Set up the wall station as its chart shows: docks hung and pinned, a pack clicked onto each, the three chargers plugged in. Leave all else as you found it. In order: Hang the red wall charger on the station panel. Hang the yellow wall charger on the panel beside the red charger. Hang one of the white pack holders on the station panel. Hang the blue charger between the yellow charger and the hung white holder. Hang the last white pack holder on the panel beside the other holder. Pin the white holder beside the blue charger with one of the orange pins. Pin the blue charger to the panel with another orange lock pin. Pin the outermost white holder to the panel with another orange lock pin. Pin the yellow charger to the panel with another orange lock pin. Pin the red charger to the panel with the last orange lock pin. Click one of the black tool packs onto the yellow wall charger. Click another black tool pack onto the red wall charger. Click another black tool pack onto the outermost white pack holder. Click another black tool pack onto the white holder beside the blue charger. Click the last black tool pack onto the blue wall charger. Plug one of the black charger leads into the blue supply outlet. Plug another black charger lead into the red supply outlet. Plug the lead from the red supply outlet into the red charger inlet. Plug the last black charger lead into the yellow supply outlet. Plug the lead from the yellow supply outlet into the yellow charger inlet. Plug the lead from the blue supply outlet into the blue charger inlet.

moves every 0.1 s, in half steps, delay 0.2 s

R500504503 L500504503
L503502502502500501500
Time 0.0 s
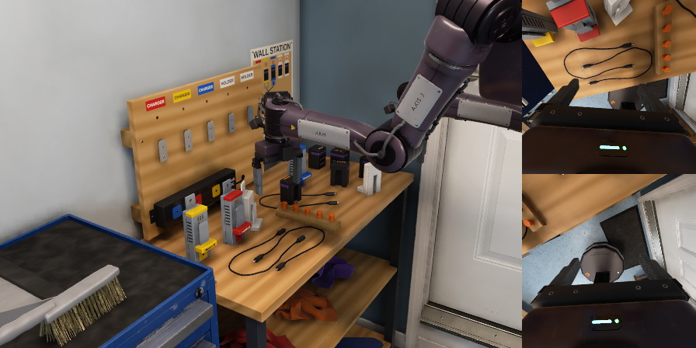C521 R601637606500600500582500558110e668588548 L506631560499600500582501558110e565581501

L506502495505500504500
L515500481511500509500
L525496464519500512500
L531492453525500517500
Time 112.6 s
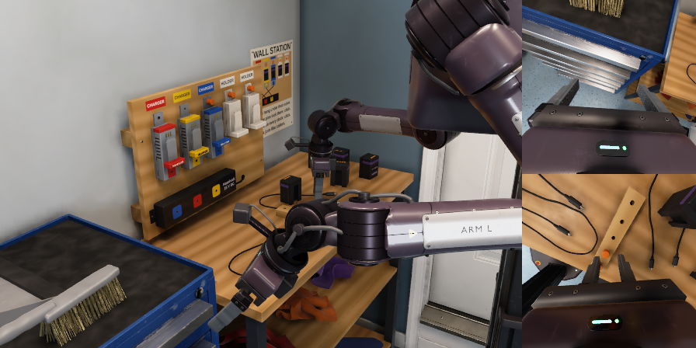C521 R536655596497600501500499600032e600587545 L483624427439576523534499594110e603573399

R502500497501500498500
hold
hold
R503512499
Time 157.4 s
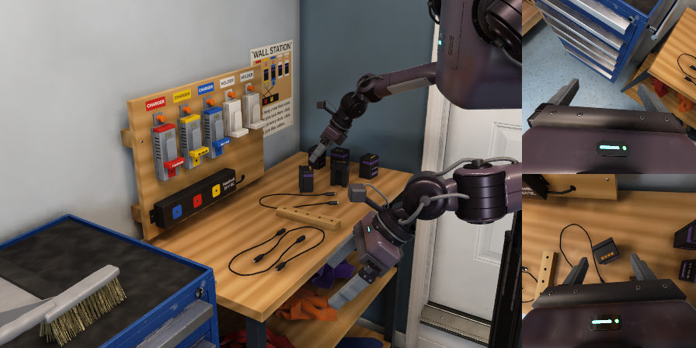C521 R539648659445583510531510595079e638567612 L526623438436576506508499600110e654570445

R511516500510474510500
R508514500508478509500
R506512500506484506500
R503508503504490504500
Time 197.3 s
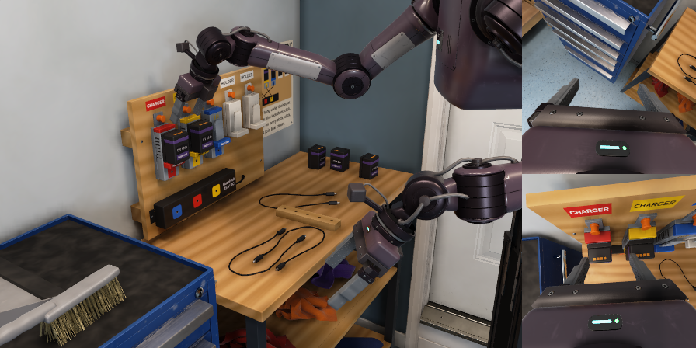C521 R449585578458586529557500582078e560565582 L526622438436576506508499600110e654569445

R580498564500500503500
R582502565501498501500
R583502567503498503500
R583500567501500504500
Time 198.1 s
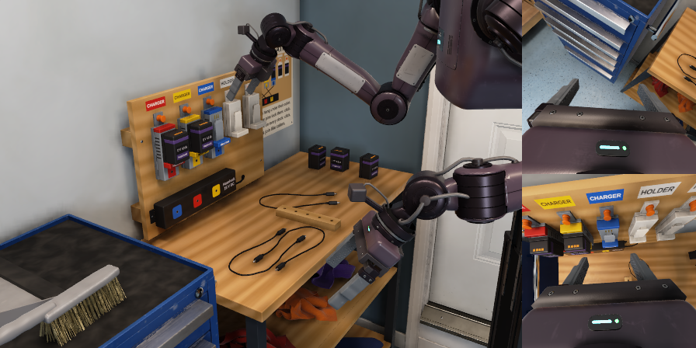C521 R484580607453582533558500582078e586583581 L526622438436576506508499600110e654569445

R580496572503500506500e511508480
R580494572e504504479
R582490577501500504500e493498479
R582488579503500506500e482494479
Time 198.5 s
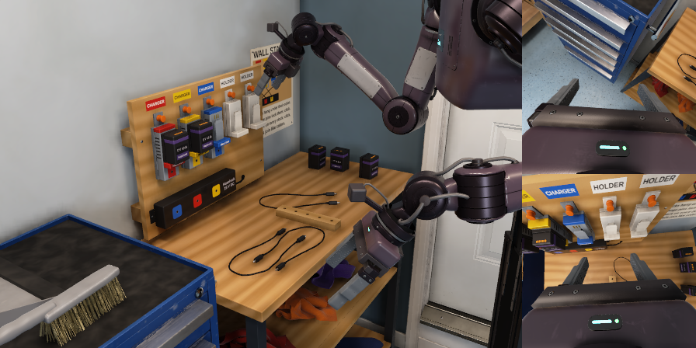C521 R502581622451580535558500582078e592587570 L526622438436576506508499600110e654570445

R585490582504502504500e472490486
R589490584504502504500
R588494582504502504500
R582502577e469484514
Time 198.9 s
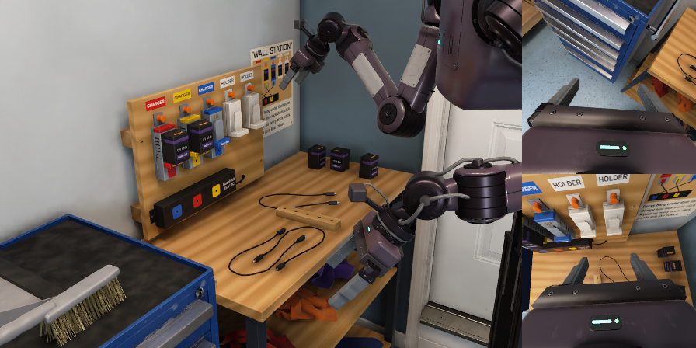C521 R520581637449578536558500582078e584584558 L526623438436576506508499600110e654570445

R576516571504502501500e489496520
R571534562504502501500
R561552552
R549568541503502500500
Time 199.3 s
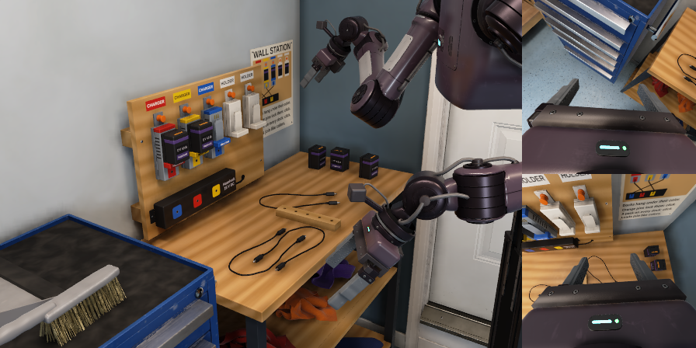C521 R535584651447576537558500582078e568575557 L526622438436576506508499600110e654570445

R540584531
R532596524
R527602518500500500500
R524608516
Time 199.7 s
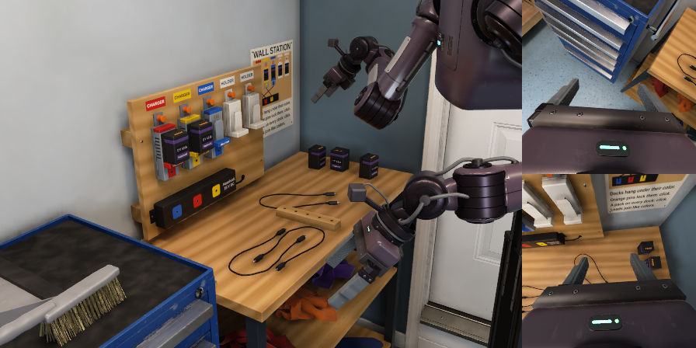C521 R543599658447575539558499582078e574579561 L526622438436576506508499600110e654570445

R523606514501500501500
R518598513
R516584513
R513568510500500500500
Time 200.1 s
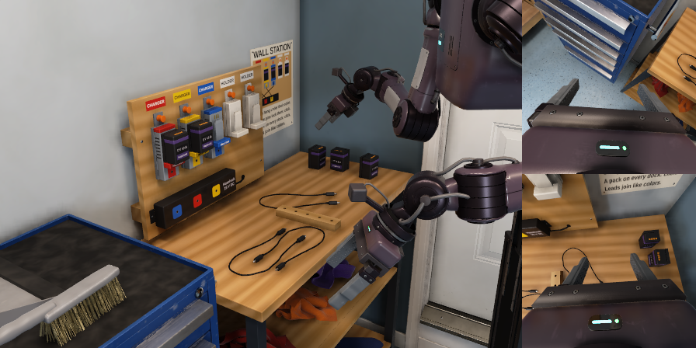C521 R547622661446575538558500582078e597588560 L526622438436576506508499600110e654570445

R513552507
R508534506
R506520506
hold
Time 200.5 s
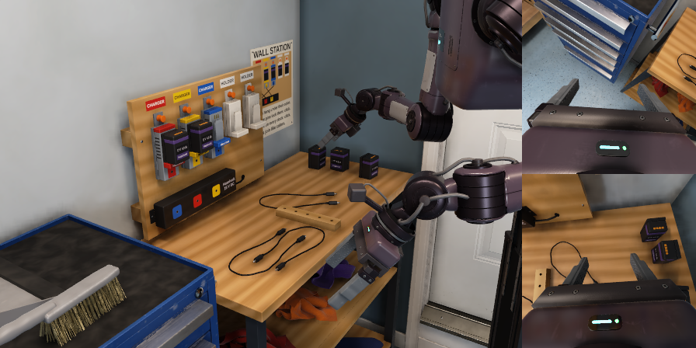C521 R549637663445574538558500582078e604589561 L526623438436576506508499600110e654570445

hold
hold
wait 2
R504506504
R507510504
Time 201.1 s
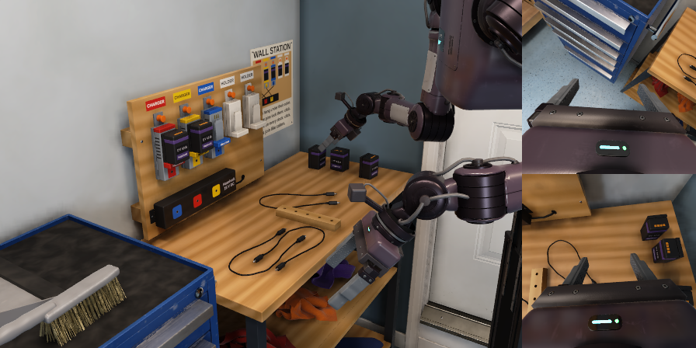C521 R549639663446575539558500582078e605590562 L526622438436576506508499600110e654570445

R508512506
R507508507
hold
hold
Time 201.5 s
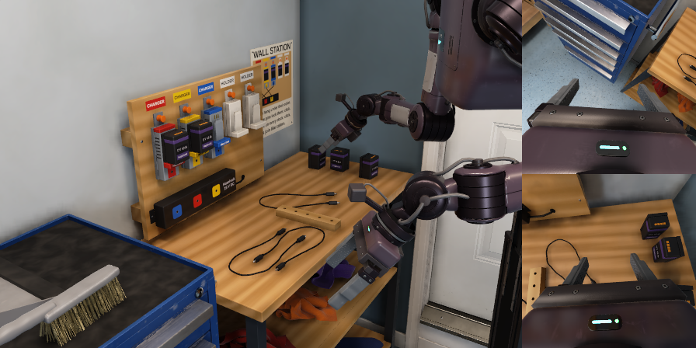C521 R550640663446575538558500582078e605590562 L526622438436576506508499600110e654570445

hold
B503496500
B509484500
B517471501
B521462501
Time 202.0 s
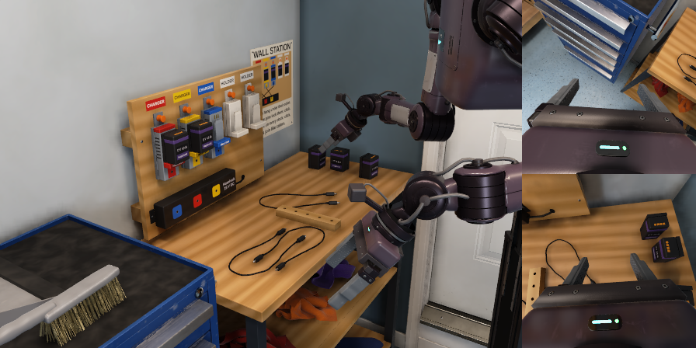C521 R550640663446574539558500582078e605590563 L526623438436576506508499600110e653570446

B521460500
B517466499
L510504501 B510480500
hold
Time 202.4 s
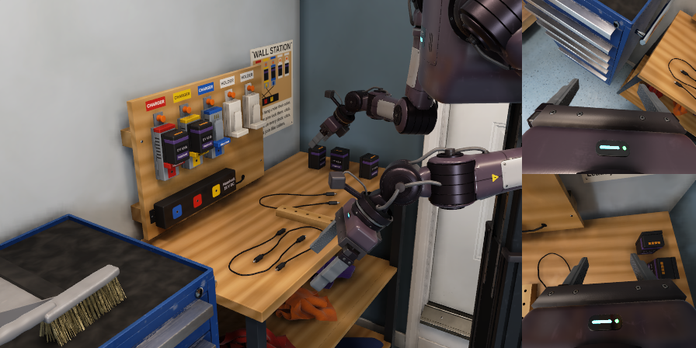C521 R541641679445575538558500582078e597590579 L518623454436576506508499600110e646570461

hold
L520506478
hold
hold
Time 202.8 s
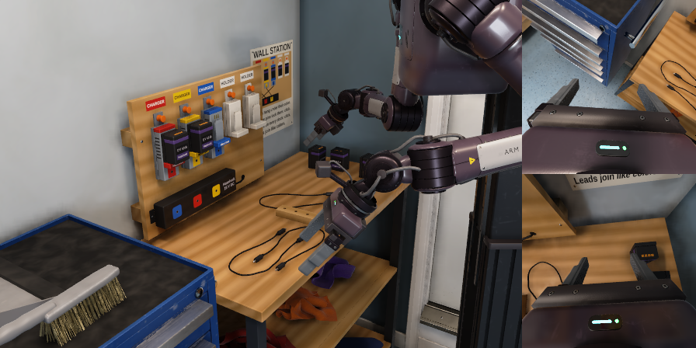C521 R539641685446575538558500582078e596589580 L516623461436576505508499600110e646569466

hold
hold
hold
hold
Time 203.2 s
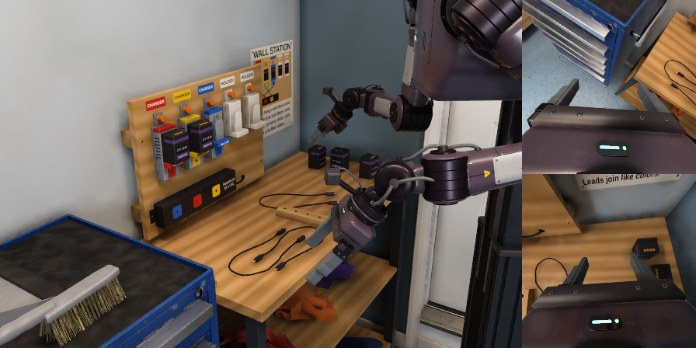C521 R540639682445574539557500582078e595590583 L518622456435576506508498600110e644570466

hold
R514498503 L510502496 B500501500
R517508523
R528528548
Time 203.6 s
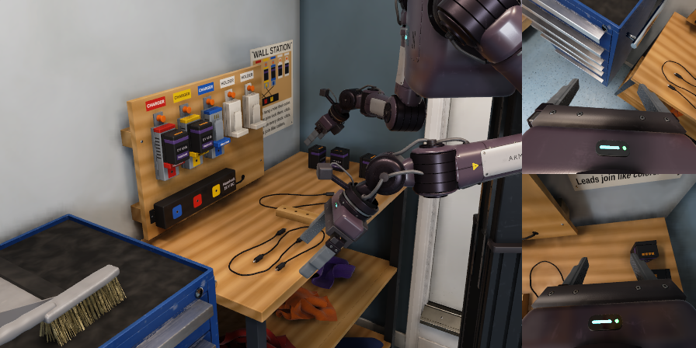C521 R540641685446575538558500582078e596590582 L516622460436576506508499600110e645570466

R538542564499500501500
R546542567
R548536557
R544528544501500499500
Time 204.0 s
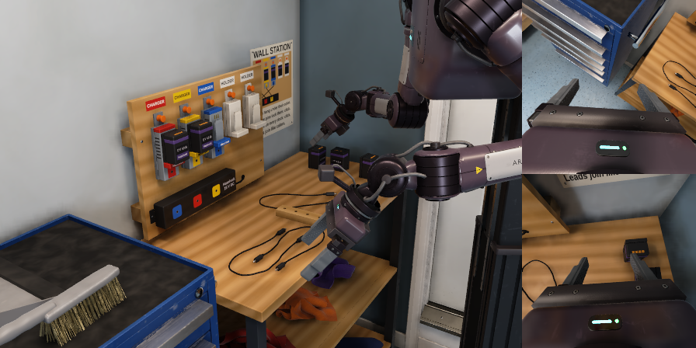C521 R545644692445574539558501582078e597589592 L516622459436576506508499600110e644571466

R532522533
R520516523
R511514517500500500500
R507510513
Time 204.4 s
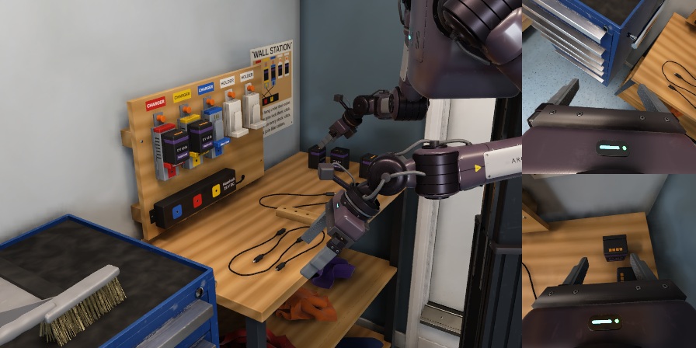C521 R553650702445574539558500582078e601588602 L516622459436576506508499600110e644570466

hold
hold
hold
hold
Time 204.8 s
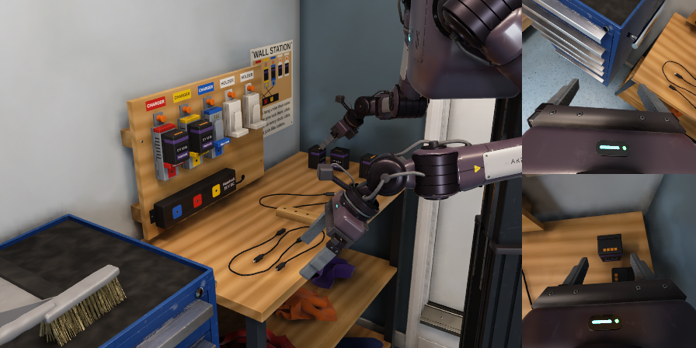C521 R554651704445574539558500582078e602587604 L516622459436576506508499600110e644571466

hold
hold
R504508504
hold
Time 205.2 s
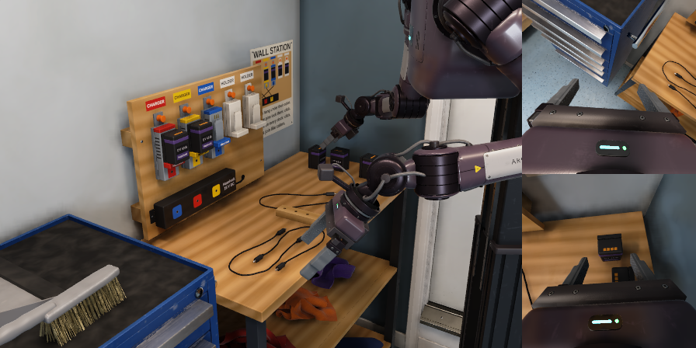C521 R554651704445574539558500582078e602587604 L516622459436576506508499600110e644570466

hold
hold
R500512506
R493518510
R486528517
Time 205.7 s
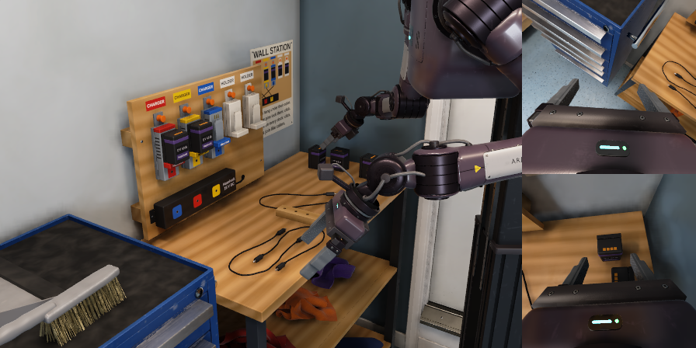C521 R555651704445574539558500582078e602587604 L516622459436576506508499600110e644570466

R479538524
R476546527
R476544527
R482540521
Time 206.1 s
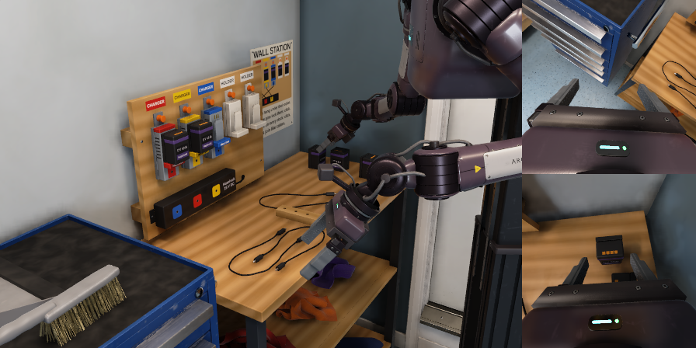C521 R551656706445574539558500582078e601586609 L516622459436576506508499600110e644571466

R486534517500500497500
R490524513
R496518513
hold
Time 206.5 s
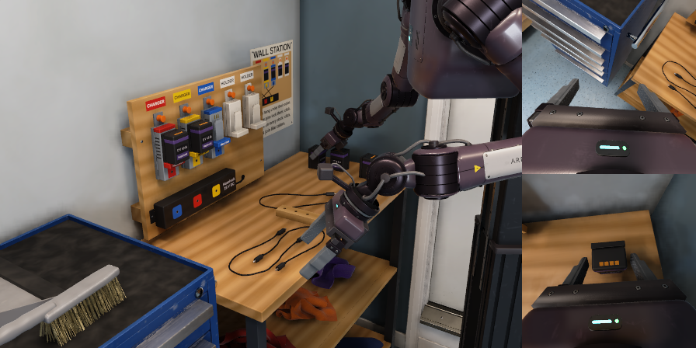C521 R546664710445574539557500582078e598582618 L516622459436576506508499600110e644570466

hold
hold
R503508503500500500460
R501508504500500500460
R503506506500500500460
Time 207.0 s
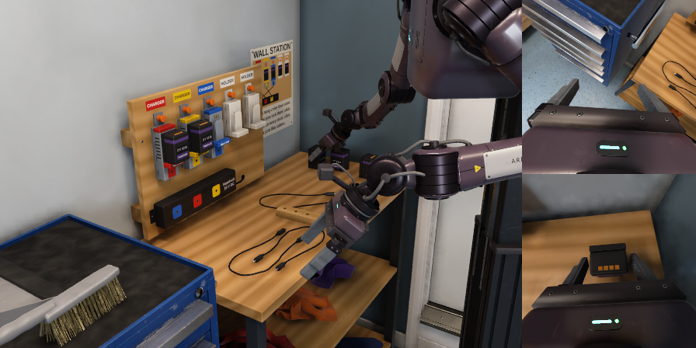C521 R545665712445574539557500582078e598581620 L516622459436576506508499600110e644570466

R503506506500500500460
R504508504499500501460
R503508503499500501490
R503508503499500499490
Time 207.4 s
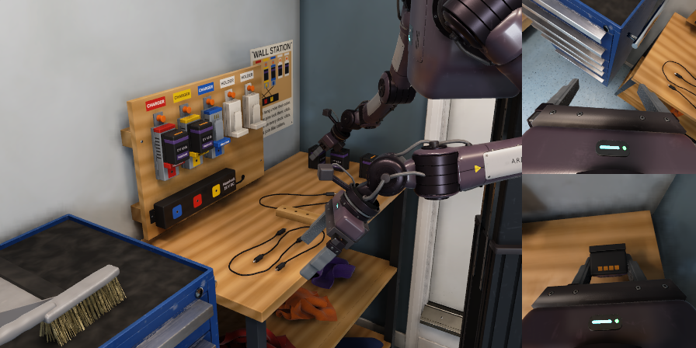C521 R544665712445574539558499582056e597581620 L516622459436576506508499600110e644570466

R503508503499500499490
hold
hold
hold
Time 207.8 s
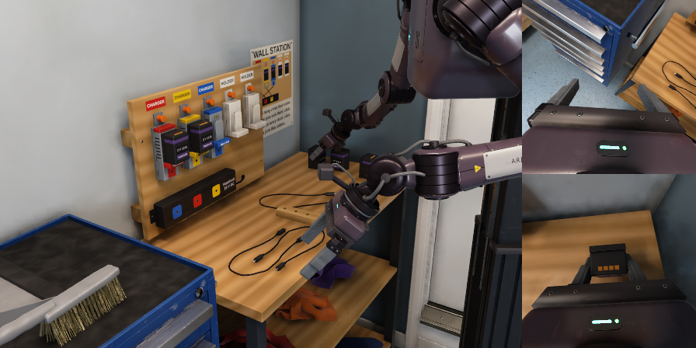C521 R544665711445574539558500582056e597581620 L516622459436576506508499600110e644570466

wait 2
R503490506
R501472501e485522450
R494448489
R487434467501500501500
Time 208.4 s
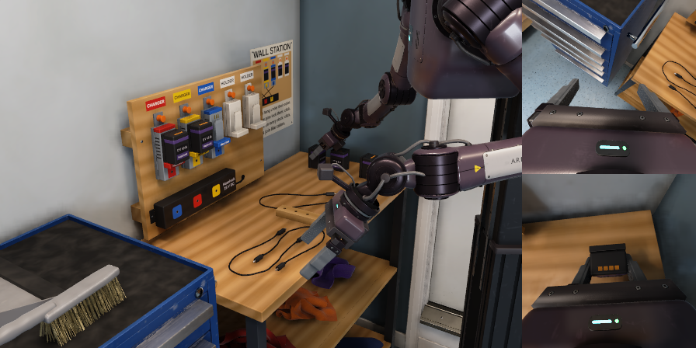C521 R544663711446575538558500582056e598582619 L516622459436576506508499600110e644570466

R480428452
R475428441
R471430436
R469430438e478508409
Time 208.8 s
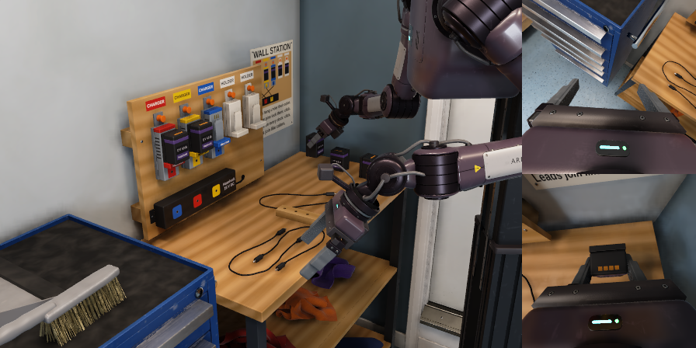C521 R541649702446575539558500582056e596587604 L516622459436576506508499600110e644571466

R469428438e479502414
R468426439e485500419
R465428442
R461428446
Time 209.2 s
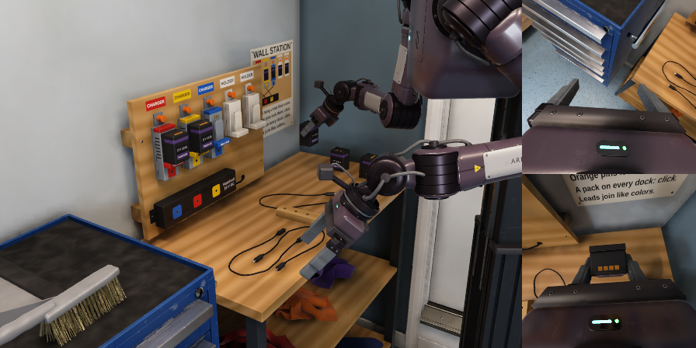C521 R534633687446575539558500582056e592589587 L516622459436576506508499600110e644570466

R455426452e517498458
R452424457501500501500e540504480
R449424460e554508506
R445426462e551508523
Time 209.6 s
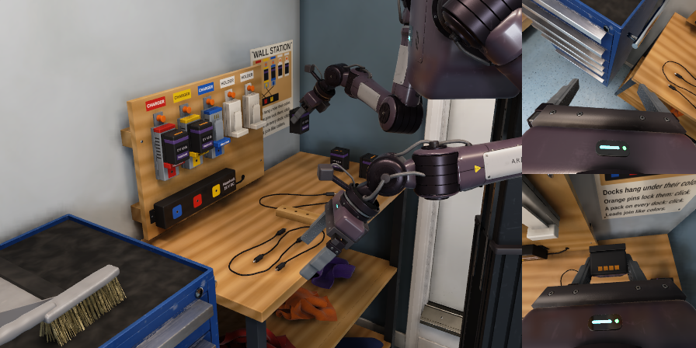C521 R524617675446574539558499581056e590588577 L516622459436576506508499600110e644570466

R442424464
R442426464
R446432466500498503500
R456442470
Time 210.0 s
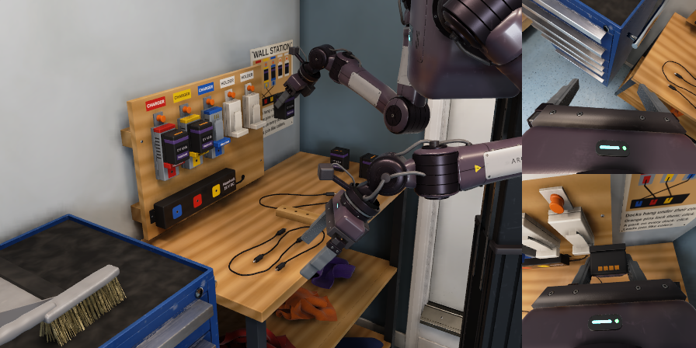C521 R511601664446574539558499581056e594589577 L516622459436576506508499600110e644570466

R465450479
R475460486
R484470493
R490480499
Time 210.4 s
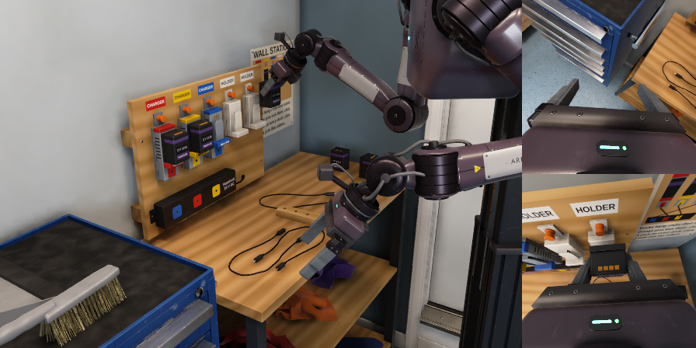C521 R501590656445574539558500582056e595590584 L516622459436576506508499600110e644570466

R496488504
hold
hold
hold
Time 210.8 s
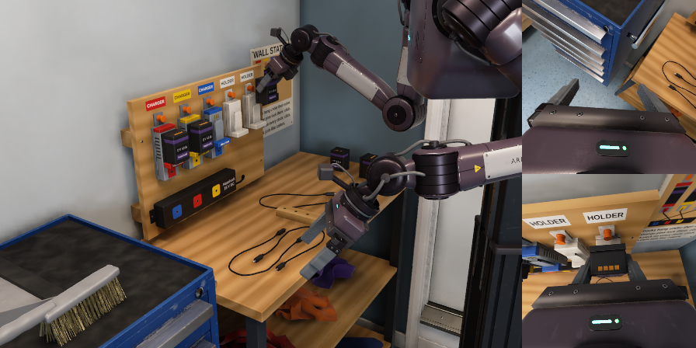C521 R499587655445574539558499582056e595590587 L516622459436576506508499600110e644570466

hold
hold
R501490507
R501488507
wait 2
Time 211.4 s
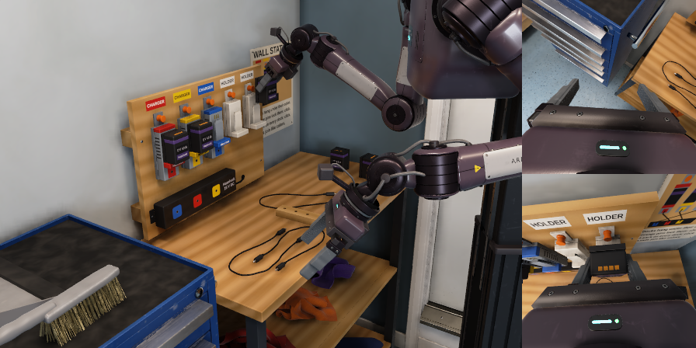C521 R498586655445574539558499582056e595589587 L516622459436576506508499600110e644570466

R499494510
R493496513
R486500517
R482504521
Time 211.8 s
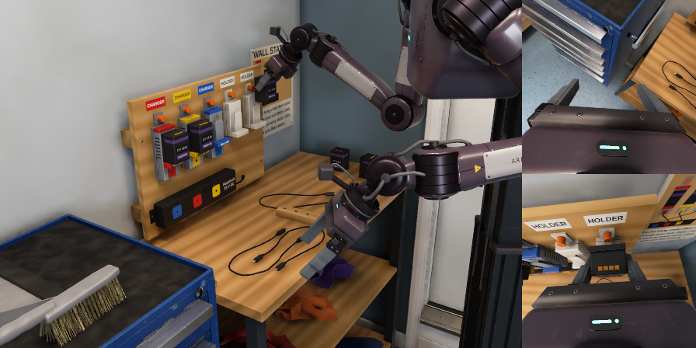C521 R498586655445574539558499582056e594589588 L516622459436576506508499600110e644570466

R483506520500500500500
R490510516
R497516508
R500520506
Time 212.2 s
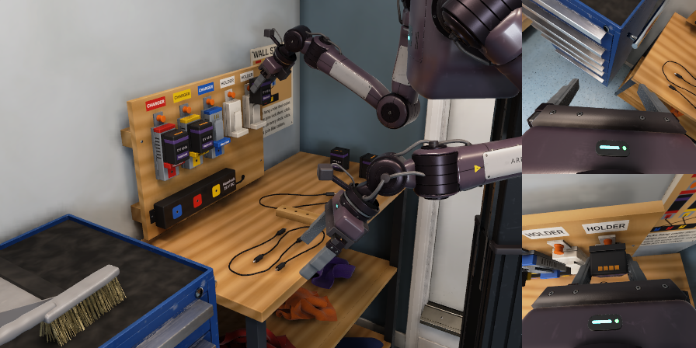C521 R493588658446574539558499582056e592589592 L516622459436576506508499600110e644570466

R501530507499500501500
R501542507
R500554506
R500556506
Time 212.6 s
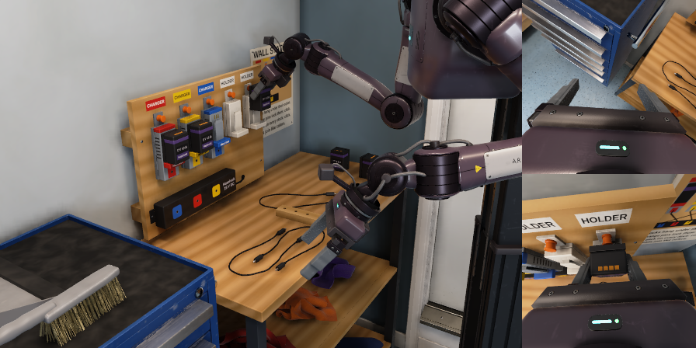C521 R493595659446575539558500582056e594589592 L516622459436576506508499600110e644570466

R500550506
R500542506
R500530506
hold
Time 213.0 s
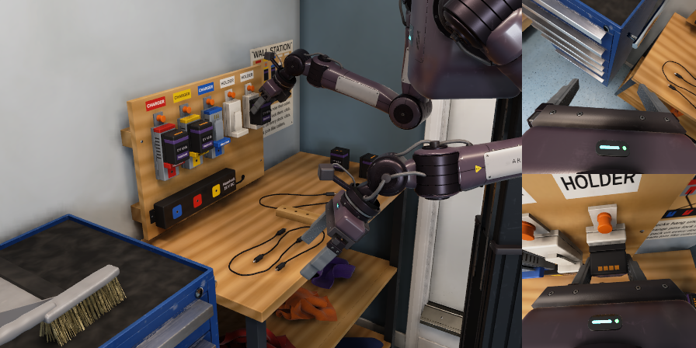C521 R493605658445573539557499582056e600589593 L516622459435576506508499600110e644570466

hold
hold
R500516506497500497500
R501504504499500499500
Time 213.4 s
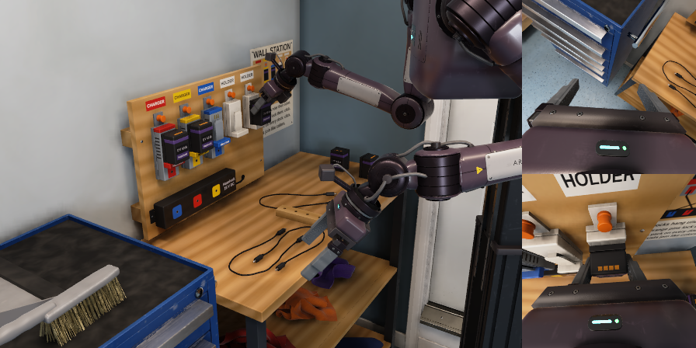C521 R493605658444573540557500582056e601589593 L516622458436576506508498600110e644571466

R504492504500500500500
R506484503
R504480501
R503482503501500504500
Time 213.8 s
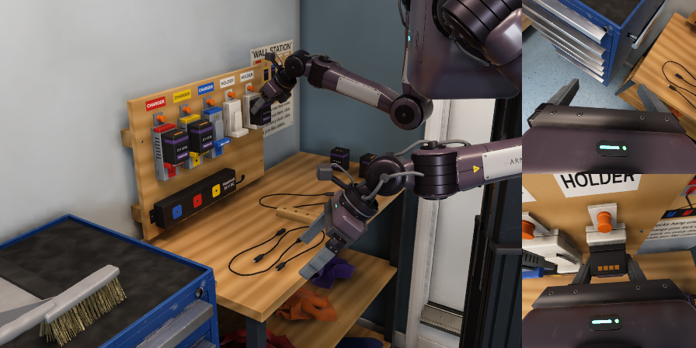C521 R494605659445573540557499582056e601590592 L516622459436576506508499600110e644571466

hold
R503484503
R503486503501500504518
hold
hold
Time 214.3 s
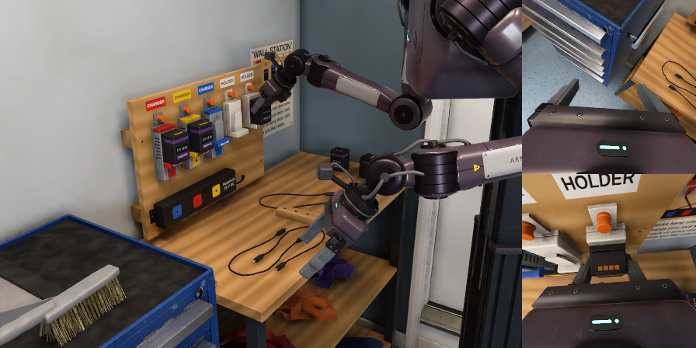C521 R494605659445574539558499582056e601590592 L516622459436576506508499600110e644570466

hold
hold
hold
hold
hold
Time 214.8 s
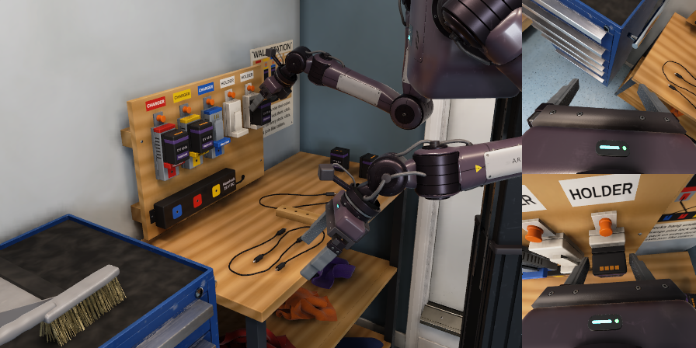C521 R494602658444572540558499582074e601589592 L516622458435576506508499600110e644570466

hold
hold
hold
hold
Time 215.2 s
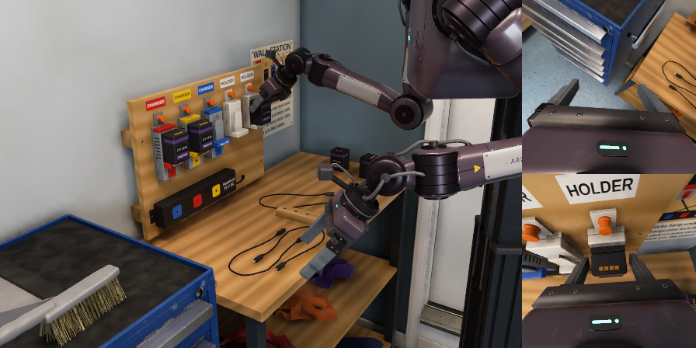C521 R494603658444573540558499582074e601590592 L516622459436576506508499600110e644570466

hold
hold
R499500504
hold
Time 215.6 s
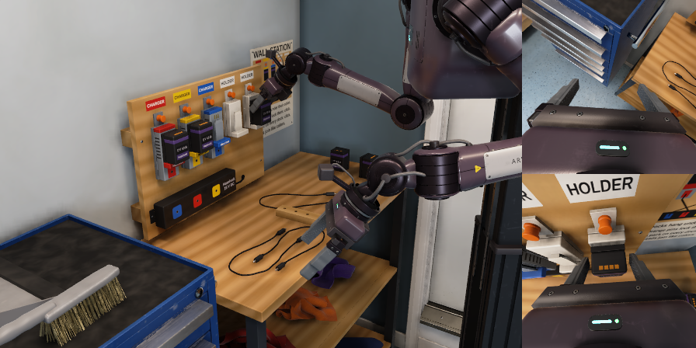C521 R494603658444573540558499582074e601590592 L516622459436576506508499600110e644570466

hold
hold
R511488500
R520476494
R535462487499502501500
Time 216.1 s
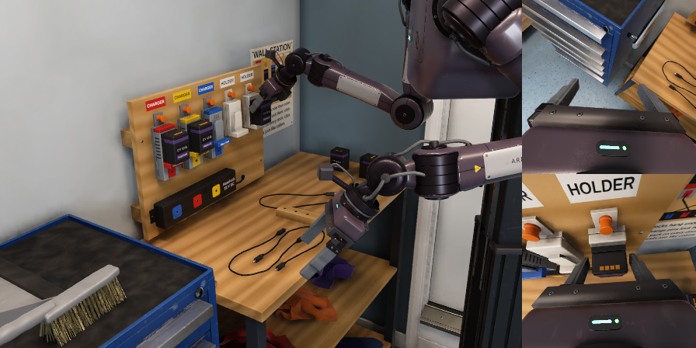C521 R494603658444573540558499582074e601590592 L516622459436576506508499600110e644570466

R552450485499506501504
R571450489500516503500
R586458496499524501500
R595472502499530501500
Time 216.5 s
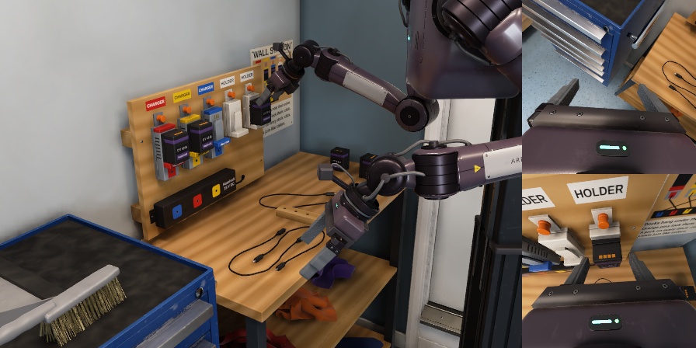C521 R501596655445573541559499580074e605590587 L516622459436576506508499600110e644570466

R592484507499534501500
R582504514497534500500
R568520526496534501500
R554538537499536501500
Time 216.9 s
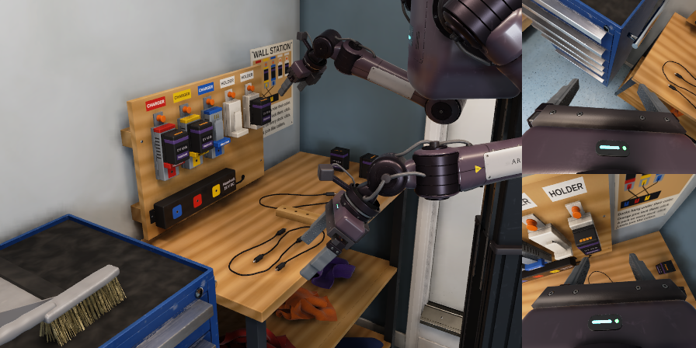C521 R521589653456572553576499565074e627585596 L516622459436576506508499600110e644570466

R542552543499536501500
R535560547497534500500
R532566550497536500500
R532566550497536500500
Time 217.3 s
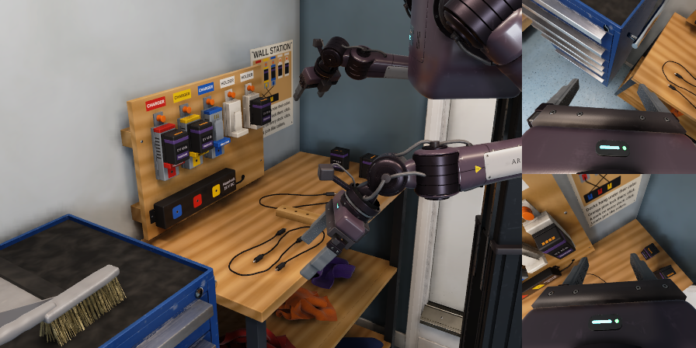C521 R534597659471573563591500541078e641571618 L516622459436576506508499600110e644571466

R534568548497536500500
R531568545499536501500
R531568545499536501500
R531568545497536500500
